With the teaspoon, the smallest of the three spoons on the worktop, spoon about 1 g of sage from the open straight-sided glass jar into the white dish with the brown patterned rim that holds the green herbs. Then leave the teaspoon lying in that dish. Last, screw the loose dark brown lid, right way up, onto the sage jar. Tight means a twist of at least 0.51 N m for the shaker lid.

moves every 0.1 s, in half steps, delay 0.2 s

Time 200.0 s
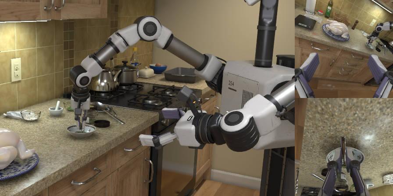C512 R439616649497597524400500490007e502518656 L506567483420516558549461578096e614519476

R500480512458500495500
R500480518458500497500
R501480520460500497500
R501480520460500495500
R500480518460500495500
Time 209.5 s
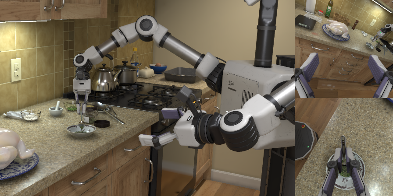C512 R438605661506577437400500491007e503524702 L506567483420516558549461578096e614519476

R502494510
R502498502494500500500
R502498500
hold
hold
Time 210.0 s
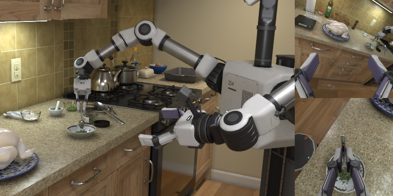C512 R438604663507569428400500491007e503527706 L506567483420516558549461578096e614519476

hold
hold
hold
R504482500
R504462504
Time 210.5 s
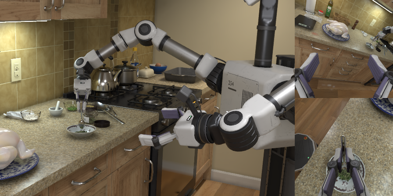C512 R438604663507569428400500491007e503527706 L506567483420516558549461578096e614519476

R502442520
R503432540502498502500
R504438570
R504452594504498500500
R505470608
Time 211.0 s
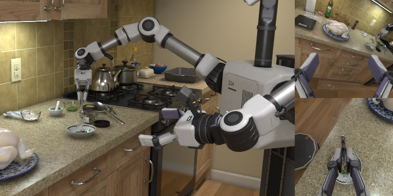C512 R438591670506570429400499490007e508523711 L506567483420516558549461578096e614519476

R507486612504500500500
R513504612504500500500
R515520610506500500500
R516538600506500500500
R514558584506500500500
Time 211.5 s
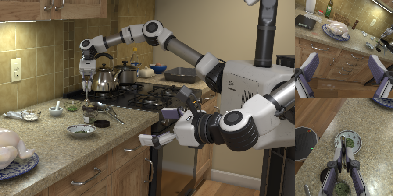C512 R440589698506572431400500491007e512530724 L506567484420516558549461578096e614519476

R511576552
R505584522
R502574504508500500500
R504556500514500502500
R504536498526500503500
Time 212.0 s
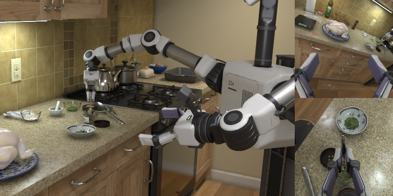C512 R441607709507574433400500490007e510540727 L506567484420516558549461578096e614519476

R504520496534500505500
R504512496540500505500
R504512496540500505500
R504512496540500505500
R504508494540500505500
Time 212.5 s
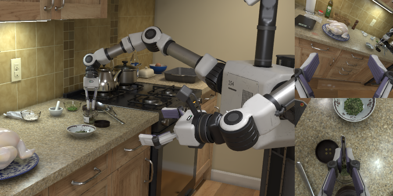C512 R442614709504590456400500490007e512533726 L506567484420516558549461578096e614519476

R504502488540500505500
R504496482540500505500
R505494480540500503500
R505496480540500503500
R506500482540500505500
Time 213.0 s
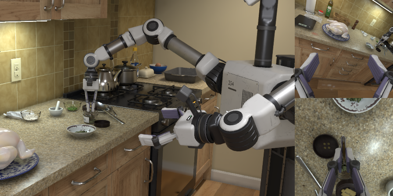C512 R442615705501599490400500490007e511524718 L506567484420516558549461578096e614519476

R506502482540500505500
R506502482540500505500
R505504480540500503500
R503504480538500503500
R504506484538500505500
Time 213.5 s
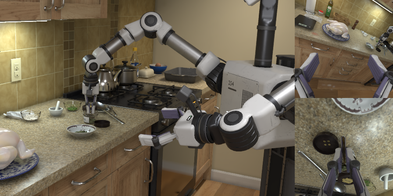C512 R442615701498597525400500490007e507518702 L506567484420516558549461578096e614519476

R504504490538500505500
R504504494538500505500
R504504496534500503500
R502502498526500501500
R502500500514500502500
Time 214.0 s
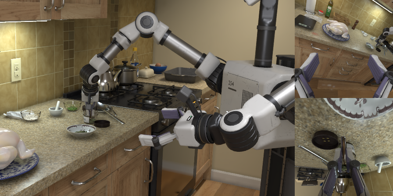C512 R443617697495583555400500490007e502518684 L506567483420516558549461578096e614519476

hold
hold
hold
hold
hold
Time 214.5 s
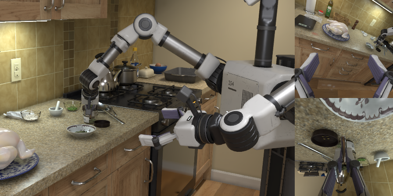C512 R443617697494580560400500490007e501519681 L506567483420516558549461578096e614519476

R502482490
R501462474
R499442456
R499430442
R498428432
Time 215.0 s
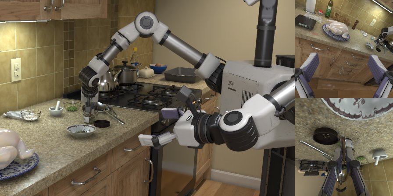C512 R442611692494580560400500490007e503515677 L506567484420516558549461578096e614519476

R496436424498500498500
R494460416
R494486410
R496520412
R496546418498500500500
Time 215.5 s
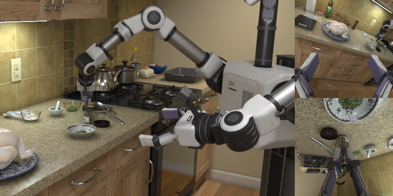C512 R441598672495580560400500490007e506511660 L506567483420516558549461578096e614519476

R496568428
R496576436496500500500
R499576444490500500500
R499568450482500498500
R499540468472500497500
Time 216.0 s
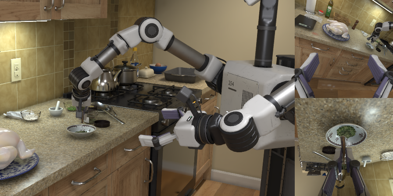C512 R439613654495581558400501491007e503523644 L506567483420516558549461578096e614519476

R502512486462500497500
R502492498458500497500
R502484504458500497500
R500480506458500495500
R500478506458502495500
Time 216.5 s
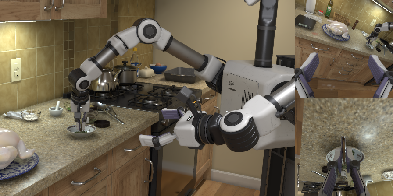C512 R439617649497595532400500490007e502520652 L506567483420516558549461578096e614519476

R500480508458502495500
R500480512460500495500
R498480516460500497500
R501482520460500497500
R501480520458500495500
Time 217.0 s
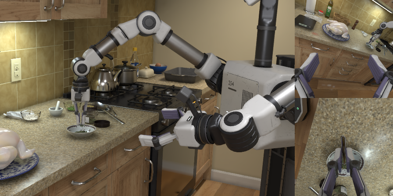C512 R439612651501600497400501491007e503515670 L506567483420516558549461578096e614519476

R501480520458500495500
R499482520460500495500
R499484522460500497500
R499486524458500497500
R501486528458502495500
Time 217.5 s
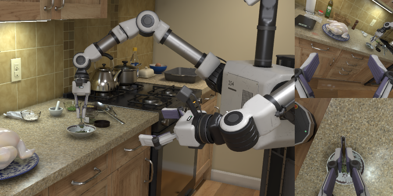C512 R438608655504592462400500490007e503517689 L506567483420516558549461578096e614519476

R501486528460500495500
R499486528462500495500
R499490522466500497500
R500492518474500499500
R502494510486500498500
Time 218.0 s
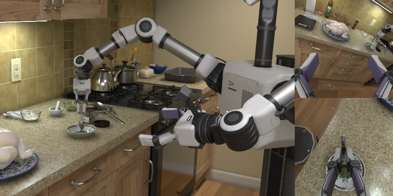C512 R438605662507574433400501491007e503525704 L506567484420516558549461578096e614519476

hold
R504498500500500500500
hold
hold
hold
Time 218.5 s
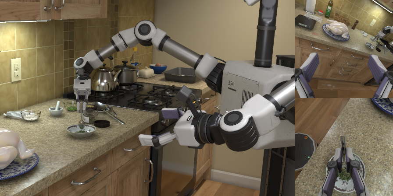C512 R438604663507570428400500491007e503527706 L506567483420516558549461578096e614519476

hold
R502502496508500500500
R504506490518500502500
R506510484528500503500
R505512480534500505500
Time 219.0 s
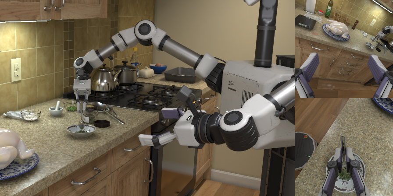C512 R438605662507573432400501491007e503526704 L506567484420516558549461578096e614519476

R504512482538500505500
R504514482538500505500
R504518484538500505500
R506520484538500505500
R504522486538500503500
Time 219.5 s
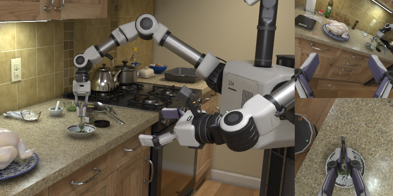C512 R438609657504591458400500491007e503519692 L506567483420516558549461578096e614519476

R504524488540500503500
R504526490538500505500
R504526490538500505500
R504526492538500505500
R504528494538500505500
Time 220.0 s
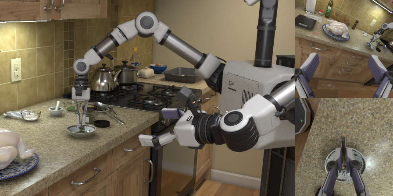C512 R438616654501600491400500491007e501517675 L506567483420516558549461578096e614519476

R504528496534500503500
R502526498526500503500
R502522502520500501500
R502516504514500502519
R502508504
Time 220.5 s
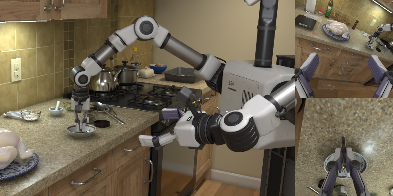C512 R439623652499598518400500491007e500521661 L506567483420516558549461578096e614519476

hold
R502500502
hold
hold
hold
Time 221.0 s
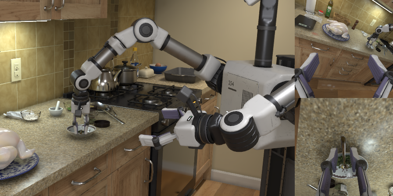C512 R439624652498598521400500491026e499522659 L506567483420516558549461578096e614519476

hold
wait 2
R502480500
R502460498500500500504
R506438504502496502500
R514432520504490502513
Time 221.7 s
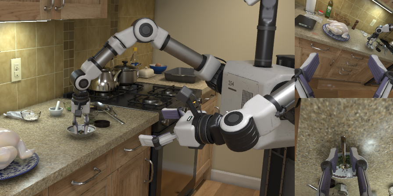C512 R439622652498598521400500491027e501520659 L506567483420516558549461578096e614519476

R527450551506480502500
R536480583510472504515
R540500599512468504500
R543504603512468504516
R543504601512468506500
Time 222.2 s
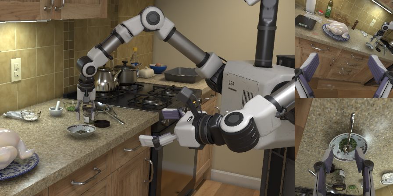C512 R444611663492597525403498476055e508508672 L506567483420516558549461578096e614519476

R545502601512466506516
R544502599514466504500
R543504601514466504514
R536516599512468504500
R530526593512472506500
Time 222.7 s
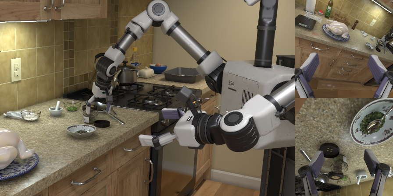C512 R455612687480593530414498449084e516506702 L506567483420516558549461578096e614519476

R514540568508484504500
R499544540506494502500
R492530516
R496510504
hold
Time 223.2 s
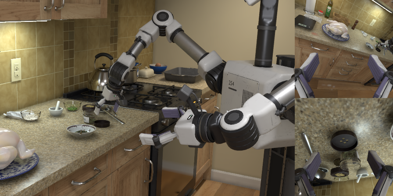C512 R459620704472591531424499435092e519518723 L506567484420516558549461578096e614519476

R506498502
hold
hold
hold
hold
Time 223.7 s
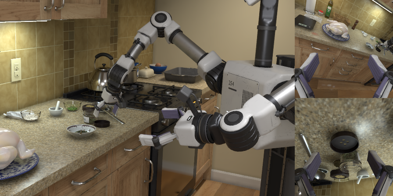C512 R459620704472591532424500435092e519518723 L506567484420516558549461578096e614519476

hold
hold
hold
hold
R498512506
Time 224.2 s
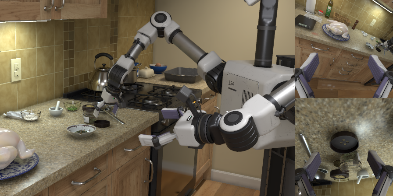C512 R458621704472591532424500435092e519518723 L506567483420516558549461578096e614519476

R494524512
R492534516
R490534514
R492532512
R494526510
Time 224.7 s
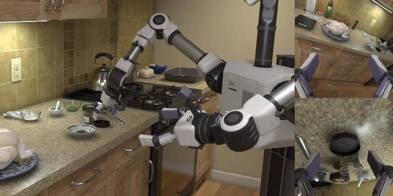C512 R457626706473591532424500435092e516522723 L506567483420516558549461578096e614519476

R496520508
R498514508
hold
hold
R502498500
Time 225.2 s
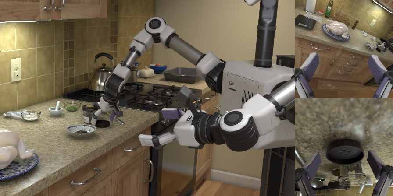C512 R455632708473591532424500435092e514525722 L506567483420516558549461578096e614519476

R502498500500500500468
hold
hold
hold
hold
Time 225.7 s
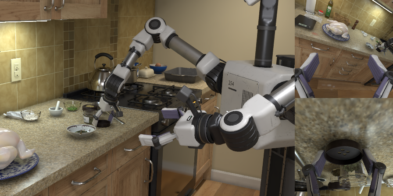C512 R455631708473591533424500435073e514524722 L506567483420516558549461578096e614519476

hold
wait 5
R504480498 L502504514504502496500
R508460494498498500500 L501510528508504492500
R516438482496500498500 L501516544514506488500
R521430467492502494500 L499518554516508484500
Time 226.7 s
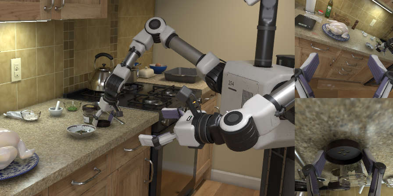C512 R455629708472591532424500435073e516523723 L506568485421517559549459577096e613518476

R528438437482504488500 L500522560518510482500
R534460411474504485500 L497522558518510482500
R535476395468506481500 L497524558518510482500
R535482391465506479500 L499522558518510484500
R535484391463506479500 L499522558518508482500
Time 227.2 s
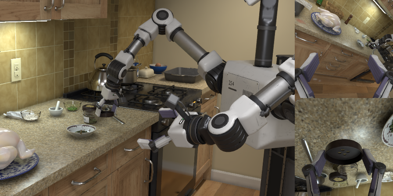C512 R461616694480596520422497437073e520511715 L505573499428519567547442566096e604515480

R537484391463506479500 L502522560518508482500
R537482393463508479500 L500522560518510482500
R535482393464508481500 L500522560520510484500
R535482391464508481500 L498522560520510482500
R537484391463506479500 L499522558518510482500
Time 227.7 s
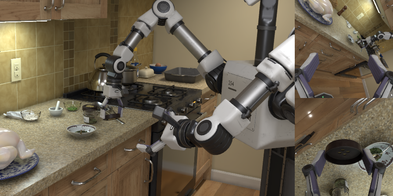C512 R470612666498600493418494443073e519502699 L504579513437519575541425553096e592513486

R535482391463506479500 L499522558518510484500
R535482391461506479500 L500522560518508484500
R535482391461508479500 L500522560518508482500
R535482393461508479500 L500522560518510482500
R535482393463506479500 L499522558518510484500
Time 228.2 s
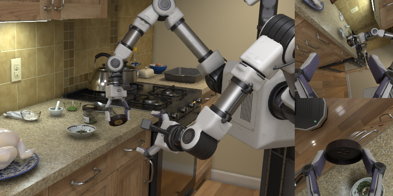C512 R478608639513593465414493450073e517499682 L503585528446516583531412537096e578513494

R535480393463506479500 L499520558520510484500
R535480391463508479500 L499522558520508482500
R535480393463508479500 L499522558518508482500
R535480393464508481500 L499522558518510482500
R535480393462508481500 L500522560518510482500
